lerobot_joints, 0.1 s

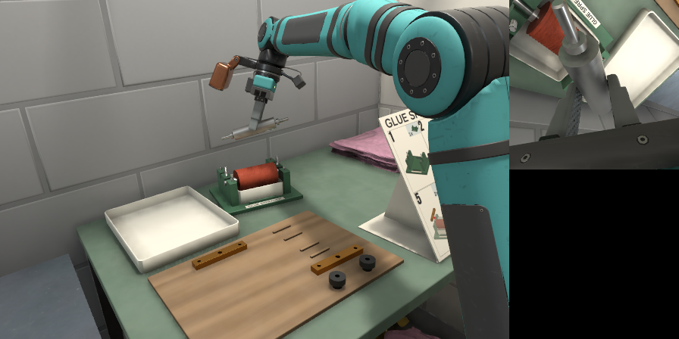R joints 20 16 76 22 92 -62, 792 -178 1014, 6 38 -92, -67 70 24, 29. Base. Camera 59 404 1256, 74 -57 -36, -64 -77 -8
{"j1.pos": 20.1, "j2.pos": 16.3, "j3.pos": 75.6, "j4.pos": 22.3, "j5.pos": 92.1, "j6.pos": -62.0, "grip.pos": 27, "forward.pos": 0.0, "left.pos": 0.0, "turn_left.pos": 0.0}

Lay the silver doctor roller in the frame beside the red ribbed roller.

{"j1.pos": 21.9, "j2.pos": 24.6, "j3.pos": 65.3, "j4.pos": 30.7, "j5.pos": 101.5, "j6.pos": -82.0, "grip.pos": 0, "forward.pos": -0.1, "left.pos": -0.1, "turn_left.pos": 0.0}
